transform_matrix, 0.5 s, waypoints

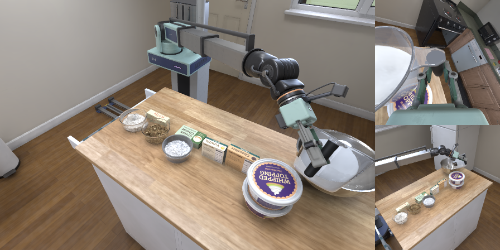R 711 974 295, 55 70 -46, 80 -26 54, 26. Camera 1113 910 655, -60 -44 -67, -58 81 -1
matrix: -0.255 0.797 0.548 0.711 0.668 -0.264 0.696 0.974 0.699 0.543 -0.464 0.295; gripper: 0.026

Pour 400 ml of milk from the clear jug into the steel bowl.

matrix: -0.282 0.775 0.565 0.705 0.672 -0.260 0.693 0.974 0.684 0.576 -0.448 0.304; gripper: 0.000
